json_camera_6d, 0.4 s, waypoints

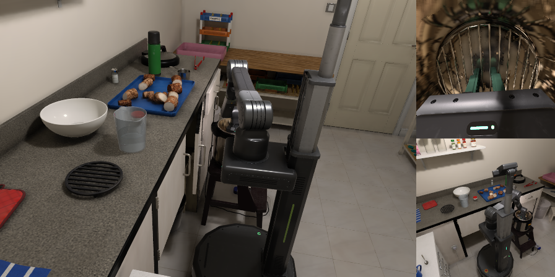R 167 40 2001, -4 89 45, -98 -13 17, 22. Base. Camera 1640, 6 -86 -50
{"arm": {"position": [0.167, 0.040, 2.001], "rotation": [-0.213, 0.430, -0.877, -0.976, -0.132, 0.173], "gripper": 0.022}, "base": [0.000, 0.000, 0.000]}

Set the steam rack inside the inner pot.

{"arm": {"position": [0.169, 0.001, 1.981], "rotation": [-0.213, 0.430, -0.877, -0.976, -0.131, 0.173], "gripper": 0.022}, "base": [0.000, 0.000, 0.000]}
